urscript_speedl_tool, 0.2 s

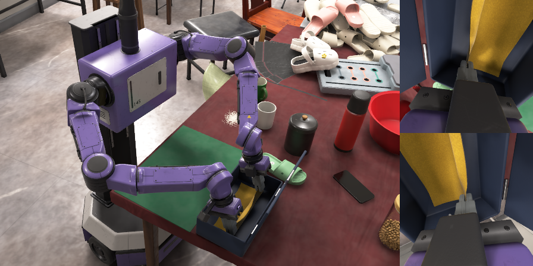R 147 1062 784, 29 94 -17, 81 -33 -48, 3. L 257 1062 972, 29 94 -16, -82 33 47, 3. Base. Camera 1114, 3 65 76, 100 -4 0

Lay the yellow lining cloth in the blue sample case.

speedl(in_tool([0.002, 0.030, 0.058, -0.01, 0.01, 0.01]), a=5) # right
rq_move(239) # right
speedl(in_tool([0.000, -0.029, 0.056, 0.00, -0.02, -0.01]), a=5) # left
rq_move(207) # left
set_base([0.000, 0.000, 0.00])
